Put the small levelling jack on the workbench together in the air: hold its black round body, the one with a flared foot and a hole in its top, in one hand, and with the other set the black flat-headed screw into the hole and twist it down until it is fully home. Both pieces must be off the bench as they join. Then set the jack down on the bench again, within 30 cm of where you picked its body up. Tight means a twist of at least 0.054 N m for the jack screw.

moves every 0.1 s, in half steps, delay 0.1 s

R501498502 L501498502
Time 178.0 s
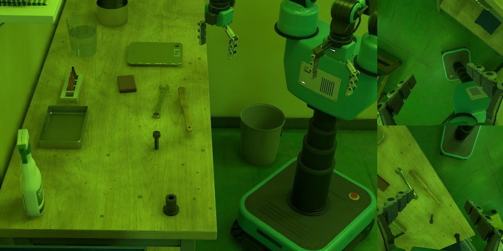C538 R525757679500600500571500429116e592654750 L610756629500600500429500571116e671651703

R499500498500498500500 L494500499500500502500
R494502492500492500460 L483502492497500503460
R484510482500484500460 L462508478492502508460
R472518470500474500460 L439516464488502514460
R462526462500466500460 L417524453483502518500
R454530454500460500460 L400528444480502522500
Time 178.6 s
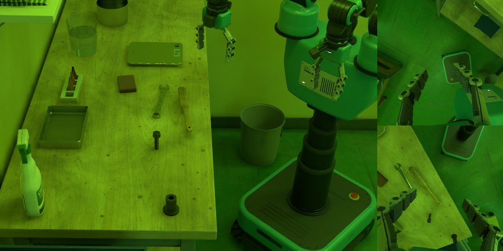C538 R522759675500600500578500437085e587656744 L602759625495600496430499571067e667651698

R451534449500458500478 L392530438478504523500
R449534446500456502500 L388530437478504523500
R449534446498454501500 L388532437478504523500
R449534446498454501500 L388532435477502525500
R449534448498454500500 L388532435477502525500
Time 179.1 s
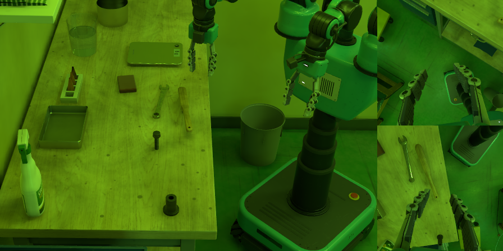C538 R511767664500600500594500465052e576664733 L579766612479596481432499573067e654654686

R449534448500454500500 L388530435477504525500
R449534448500454500500 L388530437477504525500
R449534446500454502500 L388530437477504525500
R449534446500456502500 L388530437477504525500
R449534446500456502500 L388530435477504525500
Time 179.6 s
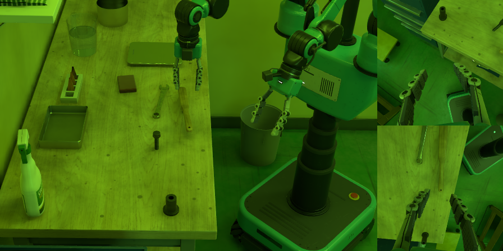C538 R499775652501600501600499499052e566675722 L554774598462587467434499575067e639662675

R449534446498456501500 L388530435477504525500
R449536446498454501500 L388530437477502525500
R449536448498454501500 L388530437477502525500
R451536449500456500500 L390530438477502525500
R451538449500462500500 L390530436477504525500
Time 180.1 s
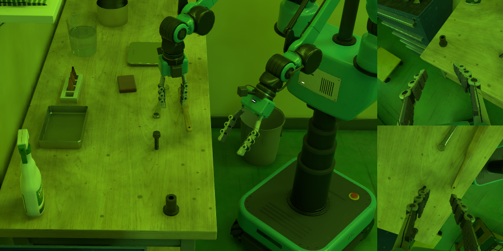C538 R487783641500600500594500533052e557690713 L529781584447572456435499576066e624675664

R452542451500470502500 L390530436477504525500
R459542457498478501500 L394532439480504524500
R467536465 L399536442480502522500
R479526478 L415540450485502517500
R489514487 L434546459489502512500
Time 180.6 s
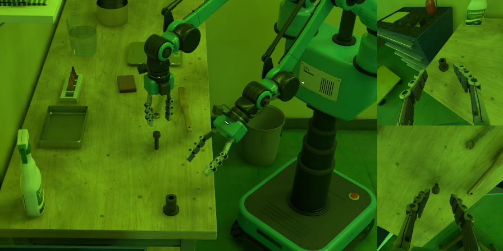C538 R478792631500600500587499550052e550708706 L506789571435555448437500578066e611696655

R497504495500500502500 L456542471494502507500
L474534481
L488520491498500501500
R503496503
L500500500
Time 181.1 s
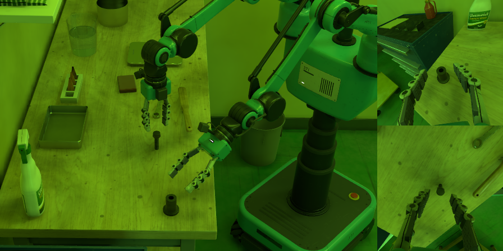C538 R477794630500600500587500550052e550709706 L498797566432550446438500578067e606706652

hold
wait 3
R503494503 L502494500
hold
L504492501
hold
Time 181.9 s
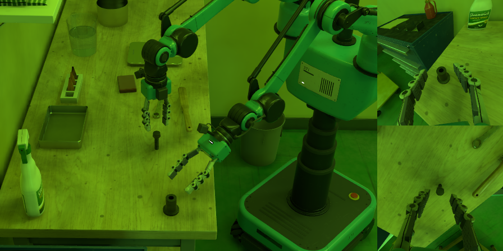C538 R477794630500600500587500550052e550709706 L497797565432550446438500578067e606706652

hold
hold
R502504500 L498506500
R502514500 L495516497
R502526500 L488532491
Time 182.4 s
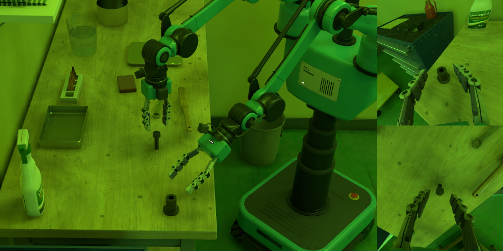C538 R477795630500600500587500550052e550709706 L497798565432550446438500578066e606707652

R502534500 L483544487
R504534501 L479554485
R504528501 L480558483501500502500
R504518501 L483550485
L488540489
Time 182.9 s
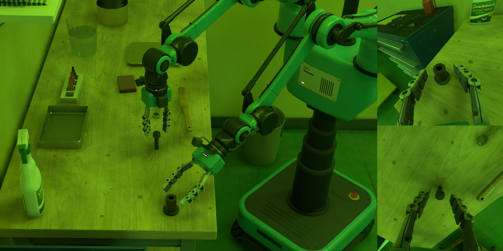C538 R477802630500600500587500550052e550712705 L492811561432550446438499578067e603721649

L493524494500500500500
L497512497
L498504500
L500500500
hold
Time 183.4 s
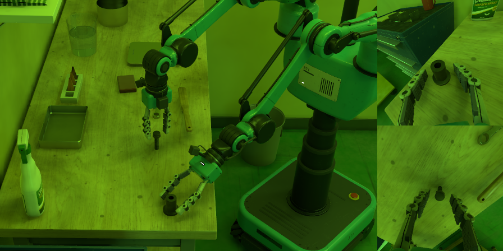C538 R477802630500600500587500550052e549713705 L491814561432550446438500578067e602725649

hold
R501498502500500500460 L502496500500500500460
R501498502500500500460 L502496500500500500460
R501496502500500500460 L501496502500500500460
R502496500 L501496502500500500460
L501496502500500500490
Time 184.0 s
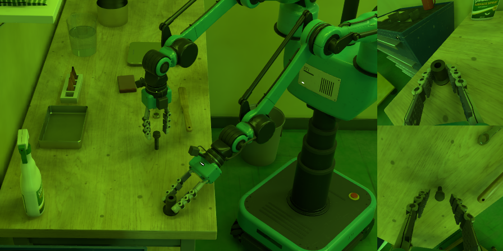C538 R477802630500600500587500550052e549713705 L491814561432550446438500578030e602726648

L501496502500500500490
R501496502500498500460 L501496502500500500490
hold
hold
hold
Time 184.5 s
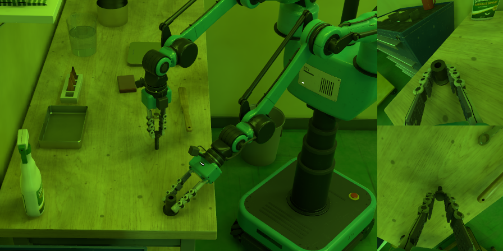C538 R477802630500600500586500551022e549713705 L491814561432550446438500578030e602725649

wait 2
R502488500 L502488500
R504478501 L503480503
R507460498500498500500 L508466510
R514444495500492500500 L513454522
R523428489500482500500 L523444541
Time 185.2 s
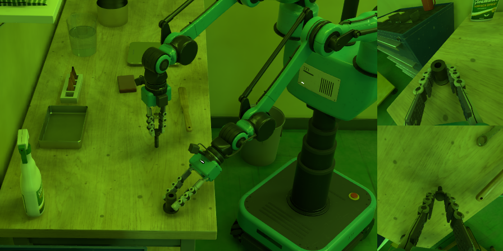C538 R477798629500600500586500552022e550711705 L492810562432550446438500578030e603721649

R531420483500474500500 L533442558
R541416477498466500500 L542448572
R548416471498462500500 L548456582
R558422465498460500500 L550468589
R566432457500458502500 L551478593
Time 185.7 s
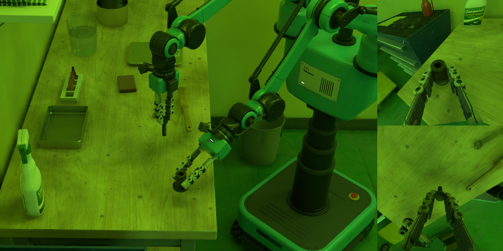C538 R486781624501600500571500571022e555703705 L501801577432550446438500578030e605703656

R577444449500460502500 L553486593
R589454442500462500500 L554490592
R596462437500464500500 L552492591
R598470438500466500500 L549494586
R589480442500472500500 L541494576
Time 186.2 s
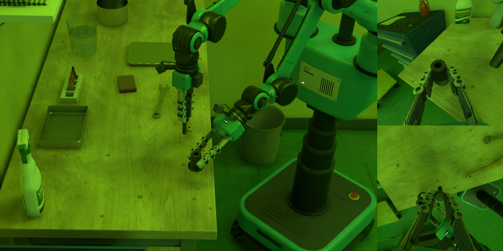C538 R504772611500600500548500588022e564700700 L512799596432550446438500578030e607693663

R576488451498478500500 L535494560
R554496466498486500500 L523496541
R536500480498492500500 L513496524
R518500492
hold
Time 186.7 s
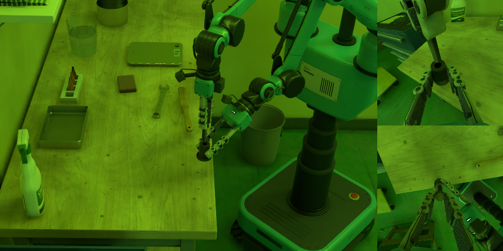C538 R515771603500600500538500593022e568701697 L516799604432550446438500578030e607690666

hold
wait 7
R503500505
R503504505502500500500
R503506505
R501508504
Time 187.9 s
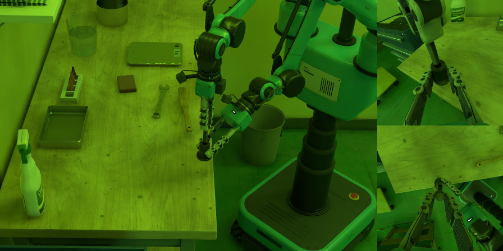C538 R515773603500600501538499592022e569701696 L516799604432550446438500578030e607690666

R501508502
R501506502
R501504502
R503504503
hold
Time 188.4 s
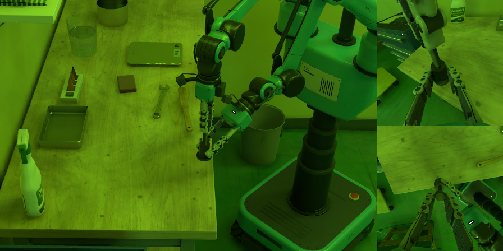C538 R515775603500600501538499592022e568702696 L516799604432550446438499578030e607690666

R503500503
hold
L501494502
R501498502
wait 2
R501498502500514498500
R501498502500534498500
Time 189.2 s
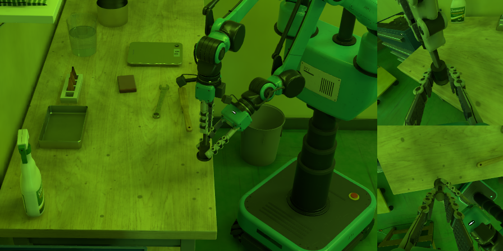C538 R515775603500600501538499592022e568702696 L516799604432550447438499578030e607690666

R501498502500570498500
R501498502500604500500
R501498502500626500500
R503498503500634500500
R503498503500636500500 L501494502498500501500
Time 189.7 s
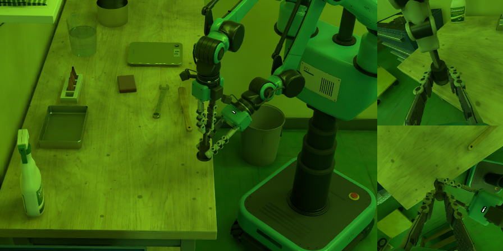C538 R515775603501600501586499552022e568702696 L516799604432551447438499578030e607690666

R503498503500638500500
R501498502502638500500
R501498502502636500500
R501498502502636500500
R503498503500636500500
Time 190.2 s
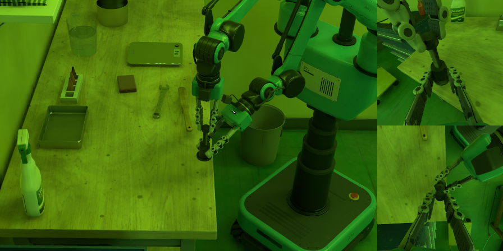C538 R515775603501600501584500446022e568702696 L516799604432550446438499578030e607690666

R503498503500638500500
R503498503500638500500
R501498502502638500500
R501498502502636500500
R501498502502636500500
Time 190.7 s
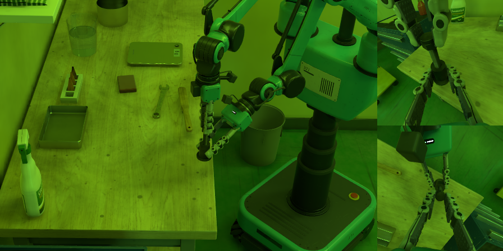C538 R515775603501600500507500400022e568702696 L516799604432550447438499578030e607690666

R503498503502636500500
R503496505502638500500
R503496503502638500500
R503498503502638499500
R503498503502636499500
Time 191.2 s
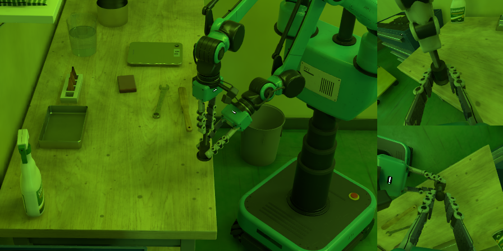C538 R515775603500600500419500441022e568701696 L516799604432550446438499578030e607690666

R503498503500636498500
R503498503500630500500
R503496503500592500500
R503496503500548498500 L501494502
hold
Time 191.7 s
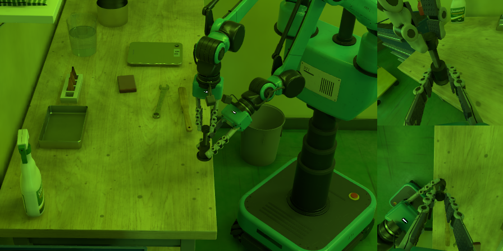C538 R515775603500600500403500526022e568702696 L516799604432550446438500578030e607690666

R501498502
hold
R501498502500500500512
R503496503
R503496503500492500500
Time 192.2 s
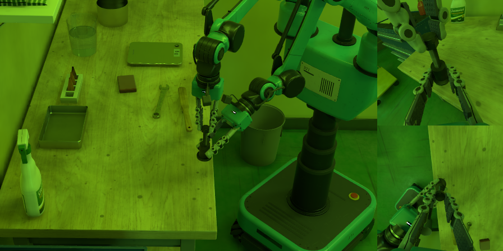C538 R515775603500600501404500528028e568702696 L516799604432550446438500578030e607690666

R501494502500454498500
R501494502499410498500
R501496502498376500500
R501496502498362500500
R501496502500360500500
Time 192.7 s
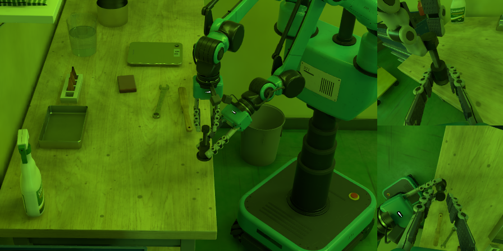C538 R515775603501600500403501477034e568702696 L516799604432550446438500578030e607690666

R501496502500360500500
R501498502500360500500
R501496502498360500500
R501496504498360500500
R501496504498360500500
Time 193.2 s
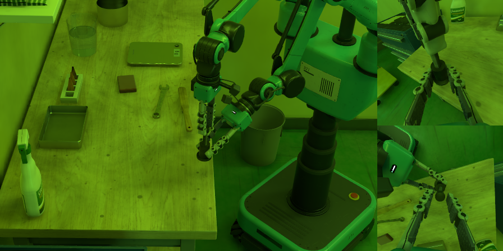C538 R515775603501600500471500404034e568702696 L516799604432550446438500578030e607690666

R501496502500360500500
R501496502500360500500
R503496503500360500500
R503496503500360500500
R503496503500360500500
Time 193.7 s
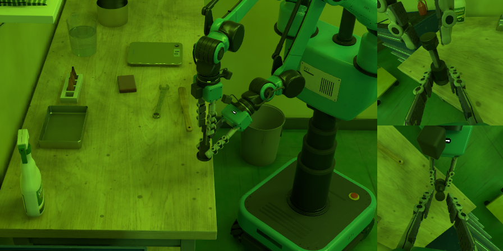C538 R515775603501600500568500427034e568702696 L516799604432550446438500578030e607690666

R501496502500360500500
R501496502498360500500
R501496502498360500500
R501496502498360500500
R501496502500360500500
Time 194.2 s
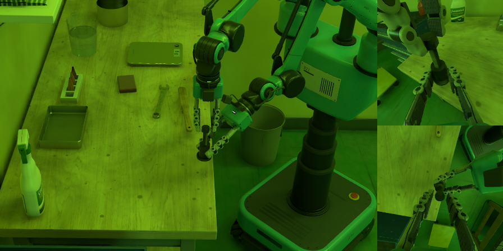C538 R515775603501600500598499522034e568702696 L516799604432550446438500578030e607690666

R501496502500360500500
R501496502500360500500
R501496502498360500500
R501496502498360500500
R501496502498360500500
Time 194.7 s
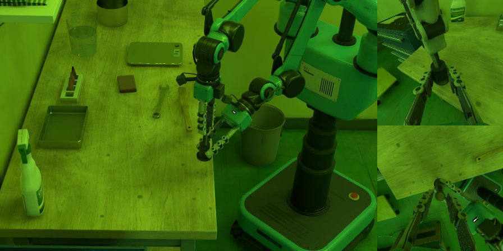C538 R515775603501600500530499595034e568702696 L516799604432550446438500578030e607690666

R503498503500360500500
R503498503500360500500
R503496503500368500486
R501496502498408500500
R501496502498460500500
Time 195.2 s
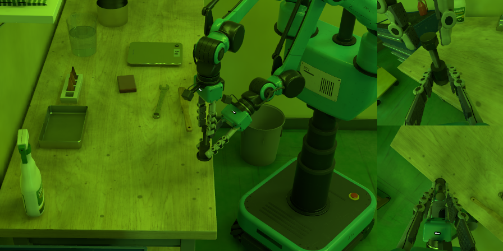C538 R515775603501600501430500572025e568702696 L516799604432550446438500578030e607690666

R501496502500532500500
R501496502500588500500
R501496502500626500500
R501496502500638500500
R501496502502640500500
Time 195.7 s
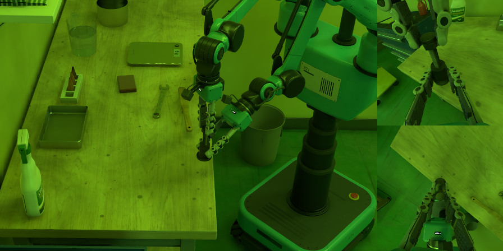C538 R515775603501600500470500595024e568702696 L516799604432550446438500578030e607690666

R501496502502640500500
R501496502502640500500
R503496505501640502500
R503496505502640500500
R503496505502640500500
